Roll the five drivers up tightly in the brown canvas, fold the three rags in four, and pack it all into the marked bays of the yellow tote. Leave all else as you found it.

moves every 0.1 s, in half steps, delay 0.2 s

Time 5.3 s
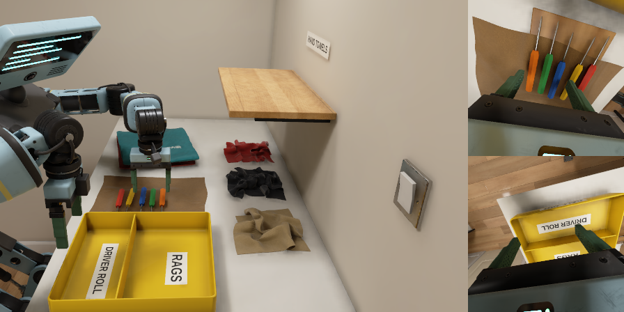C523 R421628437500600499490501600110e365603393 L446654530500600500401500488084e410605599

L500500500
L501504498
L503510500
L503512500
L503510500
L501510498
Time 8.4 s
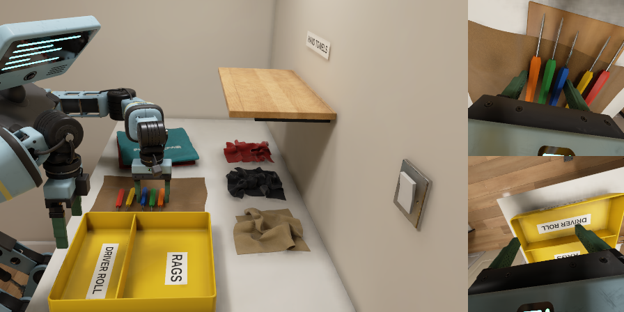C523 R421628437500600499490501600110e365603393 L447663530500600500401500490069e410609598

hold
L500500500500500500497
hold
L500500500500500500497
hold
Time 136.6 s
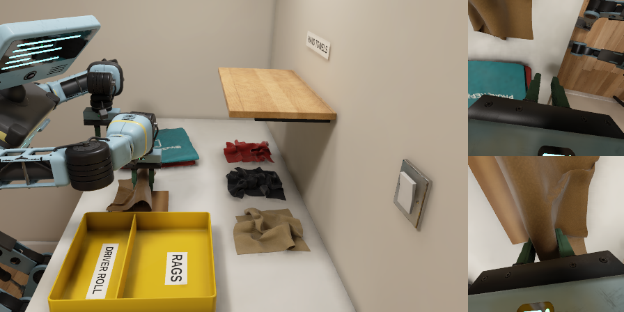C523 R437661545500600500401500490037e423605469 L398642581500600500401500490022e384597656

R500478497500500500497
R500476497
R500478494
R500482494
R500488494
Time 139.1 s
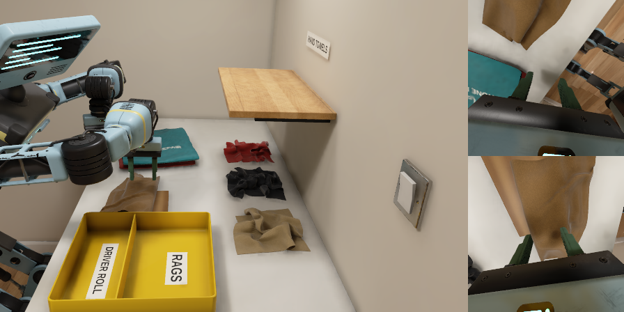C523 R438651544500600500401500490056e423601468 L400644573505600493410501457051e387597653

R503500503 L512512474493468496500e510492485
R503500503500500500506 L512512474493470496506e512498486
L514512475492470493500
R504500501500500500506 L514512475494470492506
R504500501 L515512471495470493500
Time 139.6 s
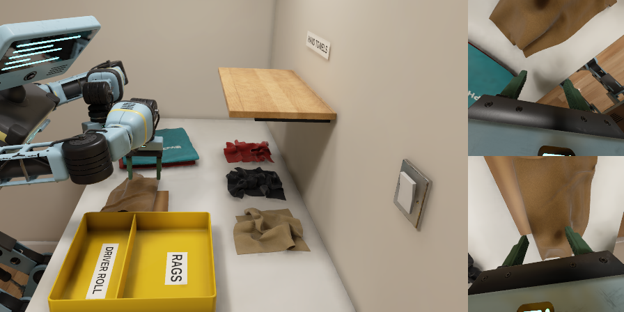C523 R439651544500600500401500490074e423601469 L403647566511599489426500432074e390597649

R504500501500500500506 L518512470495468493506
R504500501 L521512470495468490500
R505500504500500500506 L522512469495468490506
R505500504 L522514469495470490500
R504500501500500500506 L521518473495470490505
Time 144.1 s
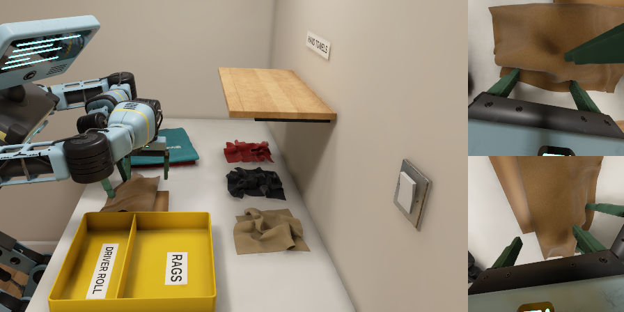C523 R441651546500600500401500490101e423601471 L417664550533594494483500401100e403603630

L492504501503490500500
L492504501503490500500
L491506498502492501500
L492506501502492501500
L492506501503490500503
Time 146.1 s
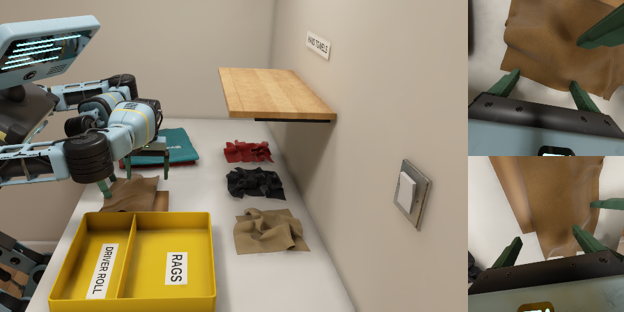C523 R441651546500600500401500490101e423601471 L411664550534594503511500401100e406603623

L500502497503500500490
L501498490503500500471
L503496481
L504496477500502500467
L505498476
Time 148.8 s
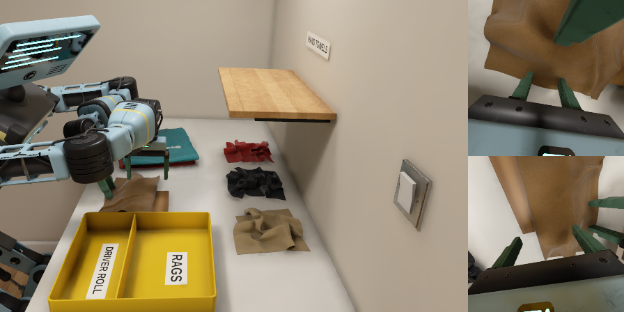C523 R441651546500600500401500490101e423601471 L412664543534594503511500401050e408603616

R489512498
R490514499
R490514499
R493514499
R496514499
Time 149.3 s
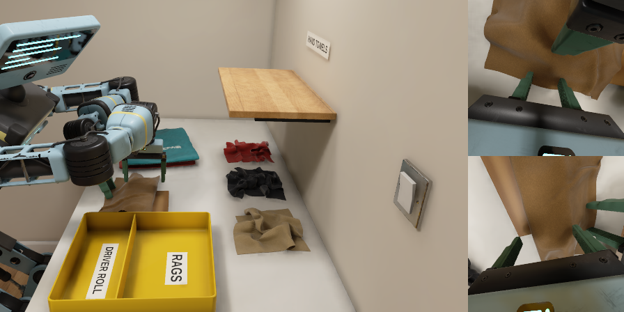C523 R439654545500600500401500490101e423602469 L412664543534594503511500401050e408603616

R498514499
R500514500
R500516500
R500516500
R502516501
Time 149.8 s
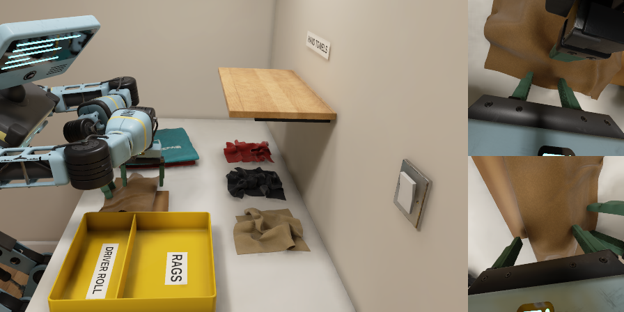C523 R438658545500600500401500490101e423604469 L412664543534594503511500401050e408603616

R502516501
R500516500
R501512498
R501506498
hold
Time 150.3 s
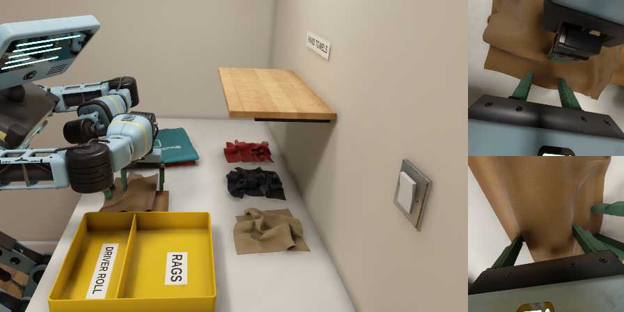C523 R437662545500600500401500490101e423607469 L412664543534594503511500401050e408603616

hold
hold
hold
hold
R502502501500500500495
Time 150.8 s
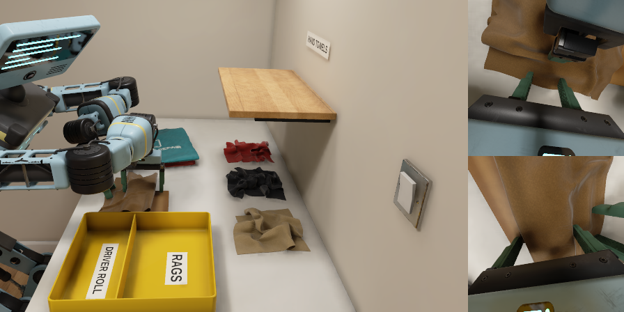C523 R437662545500600500401500490101e423607469 L412664543534594503511500401050e408603616

hold
hold
R500500500500500500496
hold
hold
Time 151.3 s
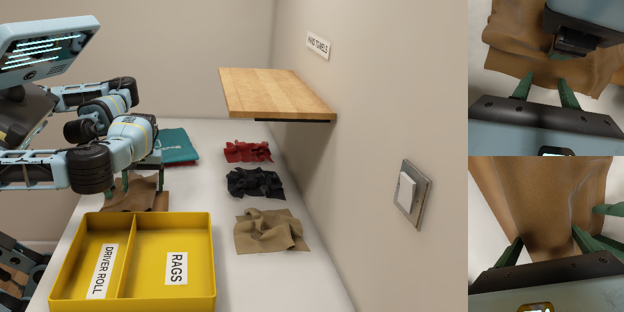C523 R438663545500600500401500490096e423607469 L412664543534594503511500401050e408603616

R500500500498500499496
hold
hold
R503500500500498500496
hold
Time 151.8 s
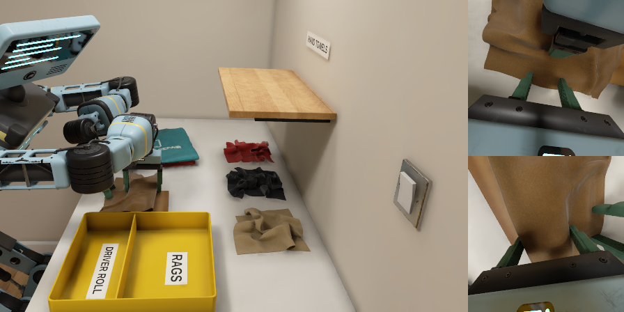C523 R437662545500600499401500490088e423607469 L412664543534594503511500401050e408603616

hold
R500500500500502500496
hold
hold
hold
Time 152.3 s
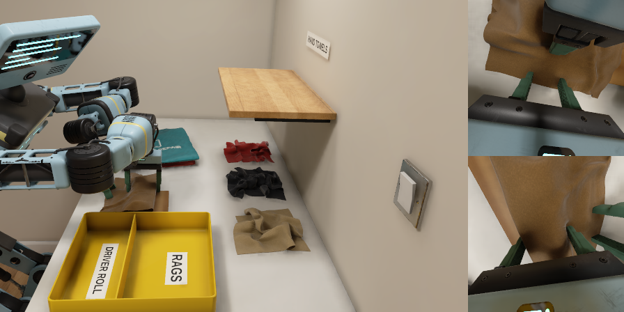C523 R438662545500600499401500490080e423607469 L412664543534594503511500401050e408603616

hold
hold
hold
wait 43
R500500500500498500496
hold
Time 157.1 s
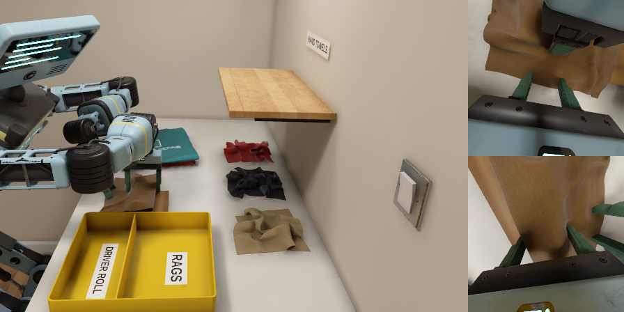C523 R438662545500600499401500490080e423607469 L412664543534594503511500401050e408603616

R502500501500500500497
hold
hold
hold
hold
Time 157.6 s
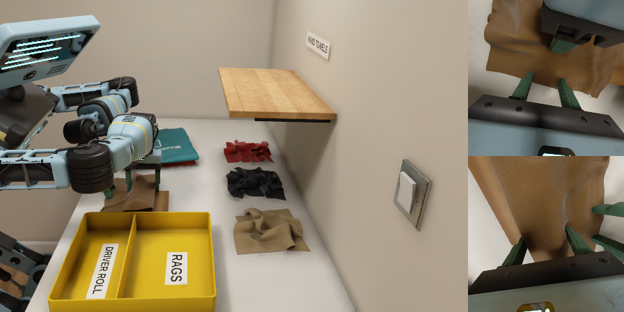C523 R437662545500600499401500489074e423607470 L412664543534594504511500401050e408603616

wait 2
R503502500501500498497
hold
R503500500500500500496
Re498490499
R503500500501500498496
hold
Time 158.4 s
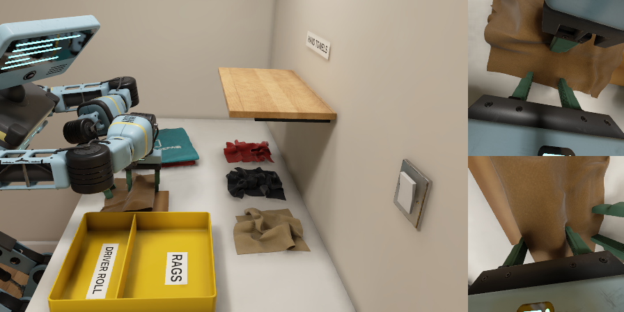C523 R437662545500600500401500489071e423607469 L412664543535594504511500401050e408603616

R503502500500500500497
hold
R503500500500500500497
hold
R503500500500500500497
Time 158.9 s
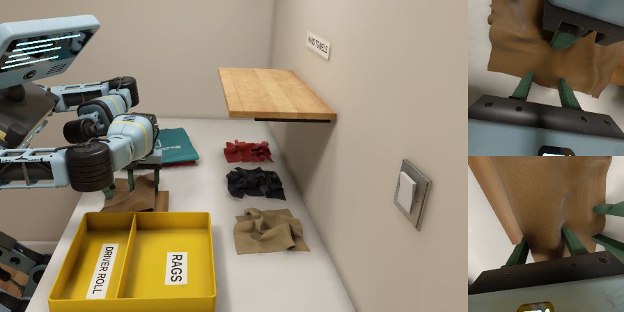C523 R438662545500600500401500489061e423606469 L412664543534594503511500401050e408603616

hold
R502500501500500500497
hold
R503500500
hold
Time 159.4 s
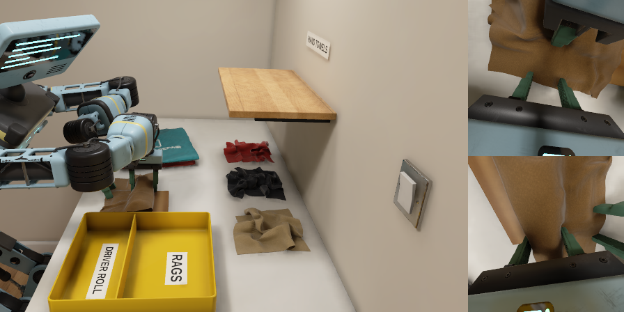C523 R438662545500600500401500489057e423606469 L412664543535594504511500401050e408603616

hold
hold
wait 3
R501502498501500498497
R500502500
hold
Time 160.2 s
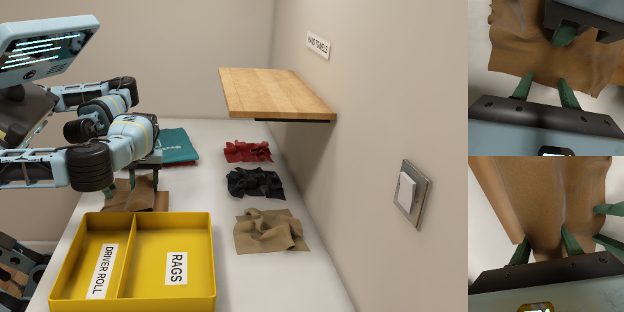C523 R438662545500600500401500489057e423606469 L412664543535594504511500401050e408603616

hold
R503500500500500500497
R500500500
R500500500500500500495
hold
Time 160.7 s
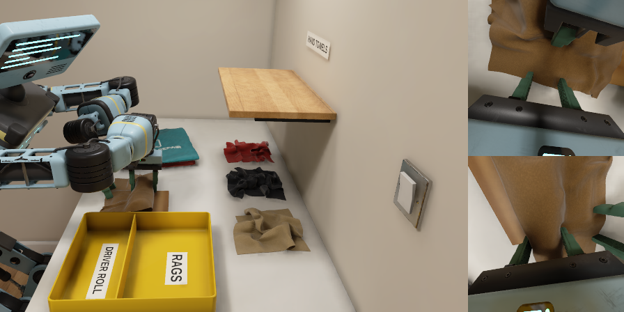C523 R438662545500600500401500490056e423606469 L412664543535594504511500401050e408603616

R500502500500500497504
hold
R500502500500500500492
R500502500
hold
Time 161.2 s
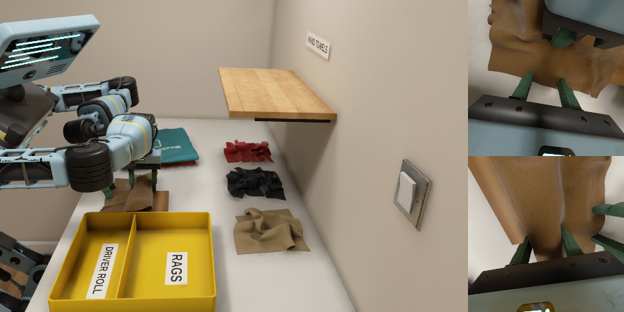C523 R438662545501600500401501490054e423606469 L412664543535594504511500401050e408603616

R500504500500500500504
hold
hold
hold
hold
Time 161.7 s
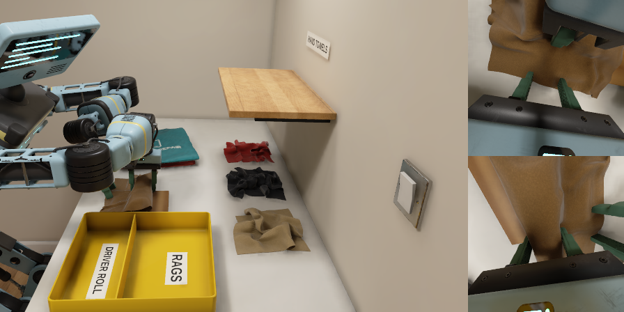C523 R437662545500600500401500490054e423606469 L412664543535594504511500401050e408603616

R500500500
hold
R500502500500500500507
R503502500
hold
R500500500
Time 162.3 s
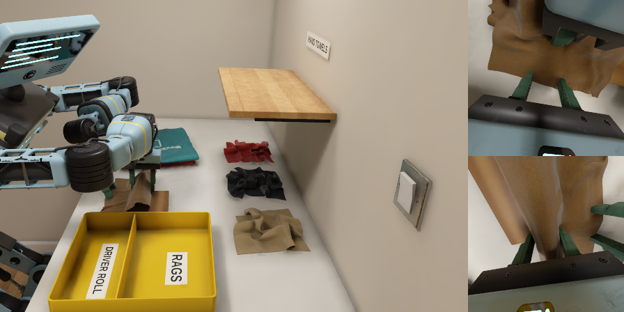C523 R437662545500600500401500490048e423606469 L412664543535594504511500401050e408603616

hold
hold
hold
R503502500500500500510
R503504500500500500511
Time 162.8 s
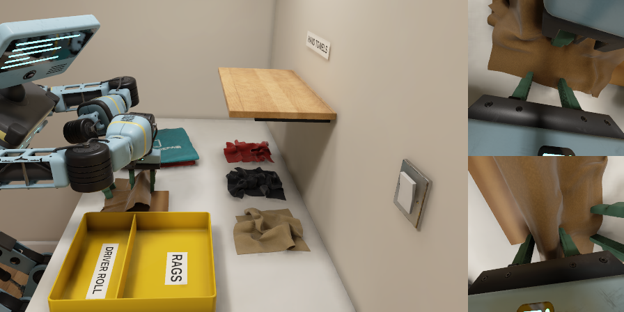C523 R437662545500600500401500490048e423606469 L412664543535594504511500401050e408603616

R503504500
hold
R500502500
hold
hold
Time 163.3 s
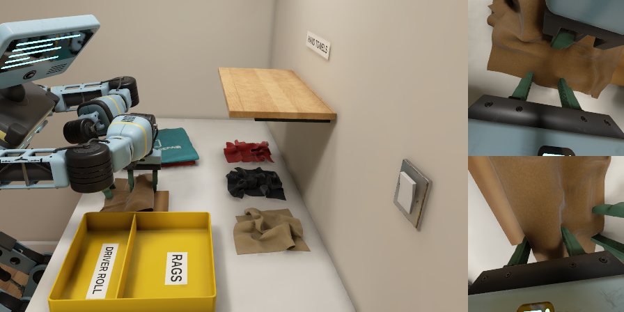C523 R437662545500600500401500490059e423606469 L412664543534594504511500401050e408603616

hold
hold
L499508502
hold
L499510502
hold
hold
hold
L499512502
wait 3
R503502500
R506502500
hold
R506500500497500500500
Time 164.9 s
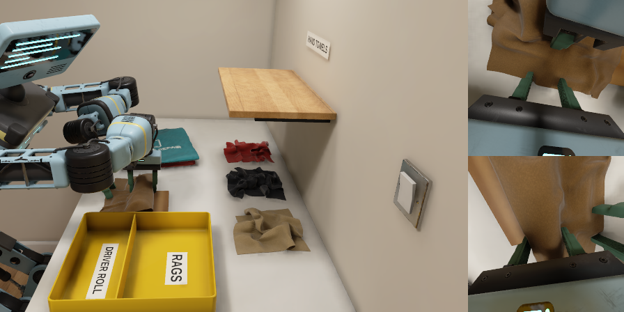C523 R437663545500600500401500490059e423606469 L412664543535594503511499401050e408603616

R507500501497500500497
R507500501500500500509
R507502501
R508502499
R507500501
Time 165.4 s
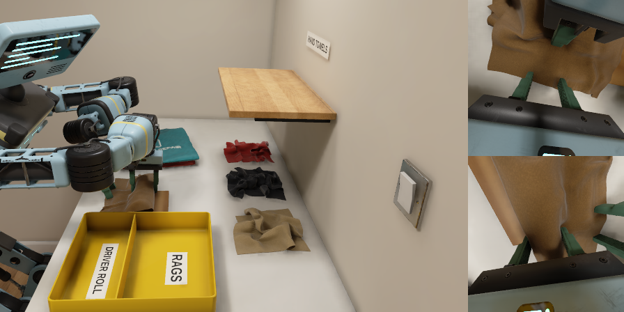C523 R438663545500600499401499490059e423606470 L412664543535594503511499401050e408603616

R507500501
R507500501
hold
hold
hold
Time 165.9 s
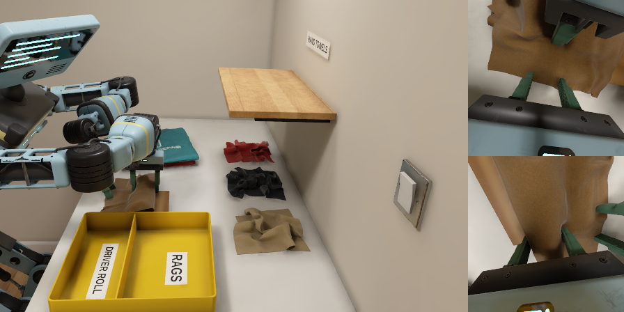C523 R439663545499600499401499490059e423607470 L412664543535594503511499401050e408603616

R506500500501500498497
R506500500501500498495
R504500501
R503500500501500496500
R503500500
R503500500500498497497
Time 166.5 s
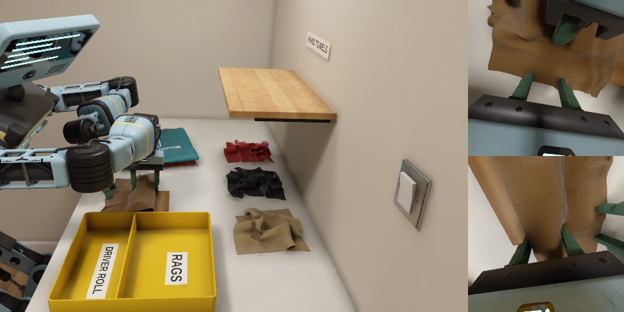C523 R439663545499600500401499490056e423607470 L413664543535594503511499401050e408603616

hold
R504500501501500498500
hold
hold
hold
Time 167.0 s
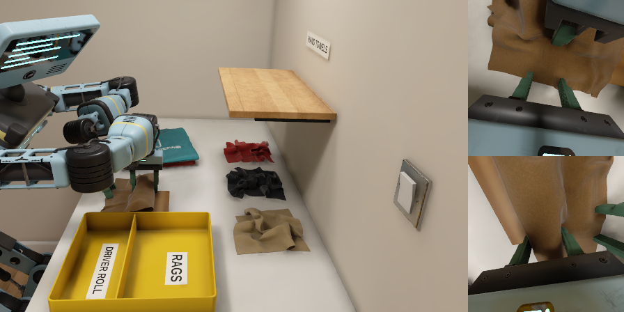C523 R439663545500600500401500489056e423607470 L412664543535594503511499401050e408603616

R504500501501500498496
hold
hold
hold
hold
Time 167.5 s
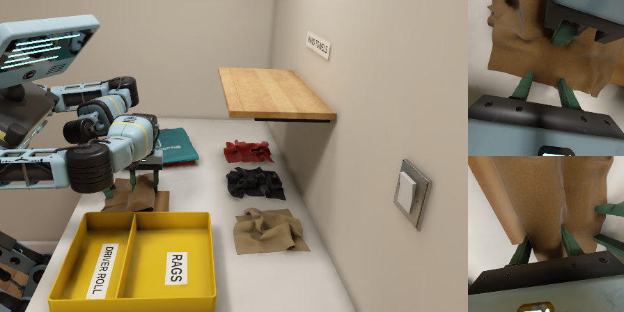C523 R439663545500600500401500489056e423607469 L412664543535594503511499401050e408603616

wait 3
L496500502
L493486505503502505500
R503500500 L492472506502506504500
L489462509502510504500
L488464514502516504500
L488470519502520507500
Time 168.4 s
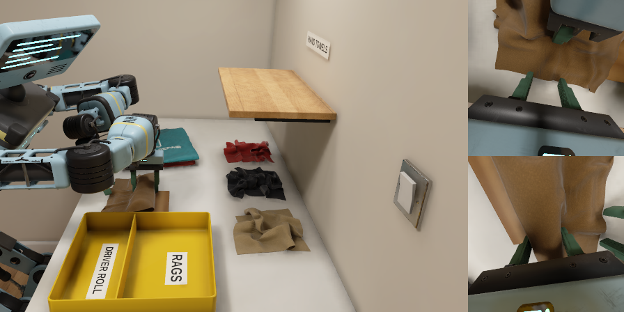C523 R439663545501600501401501489055e423607469 L411660544533594503508501400050e407602617

L488474526502522507500
L488476532502524507500
L487478539501524508500
L486480543501524508500
L485482551502522507500e470496561
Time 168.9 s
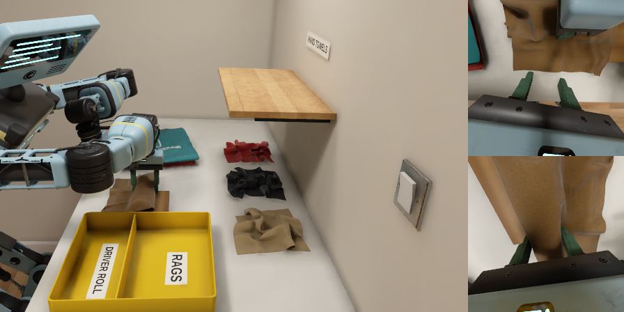C523 R439663545501600501401501489055e423607469 L408652550528596499488502401050e404598626

L485486556502522507500e465498565
L486488562500524506500e457506574
L486490562500524506500e452508575
L487496555502518507500
L491498540500512506500
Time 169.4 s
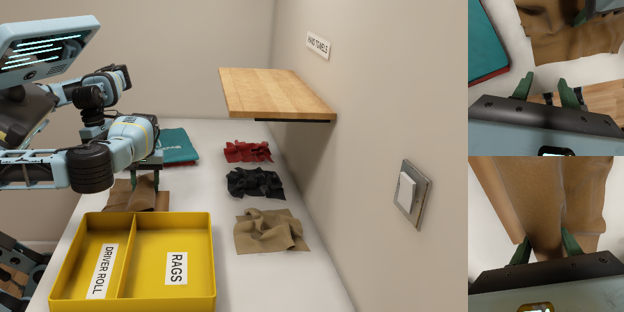C523 R439663545501600501401501489055e423607469 L403648565521598493466501406050e394598644

R501502498 L497500521500506503500
L499500507
hold
hold
R500500500
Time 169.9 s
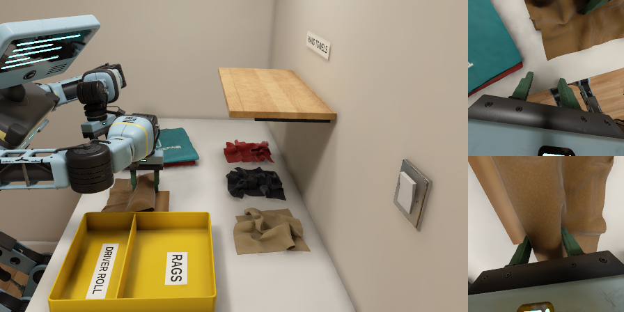C523 R439663545501600501401501489055e423607469 L402647573518598492459500409050e387600654

R500498500
R500496500
R500496500
R497496500497500500496
R497496500
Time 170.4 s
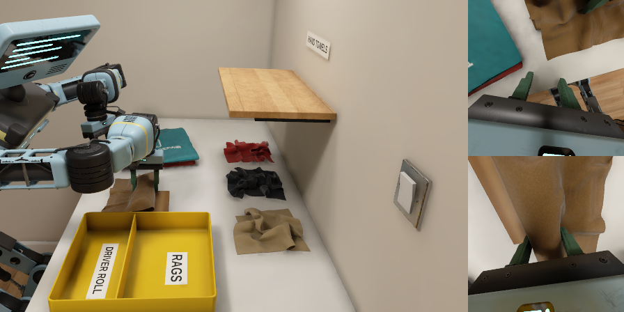C523 R439662545501600501401501489054e423607469 L402647573518598492459500409050e387600654

R500496500500500500496
R500494500
R500492500500500500496
R499494502
R499496502500500500496
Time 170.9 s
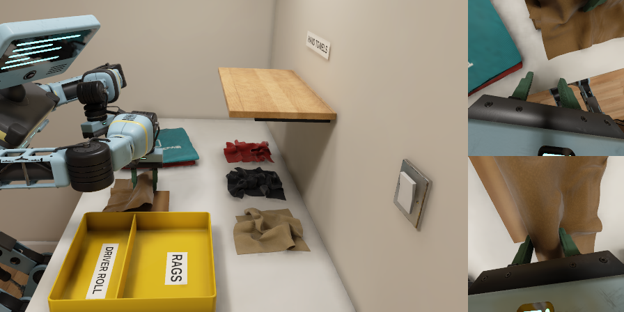C523 R439661545501600500401501490044e423606469 L402647573518598492459500409050e387600654

R498496499
R498498499500500500496
R500500500
R500500500499500502496
R500500500
